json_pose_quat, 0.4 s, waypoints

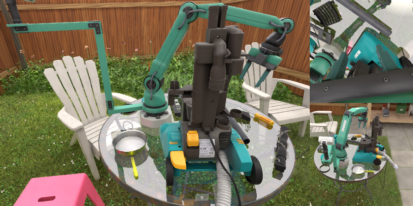R 224 362 255, -17 -28 -95, 84 46 -29, 61. Camera 826 -182 502, -88 19 -43, 23 97 -4
{"arm": {"position": [0.224, 0.362, 0.255], "rotation": [0.005, -0.490, -0.856, 0.165], "gripper": 0.061}}

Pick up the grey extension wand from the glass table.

{"arm": {"position": [0.238, 0.375, 0.214], "rotation": [-0.037, -0.748, -0.651, 0.126], "gripper": 0.059}}
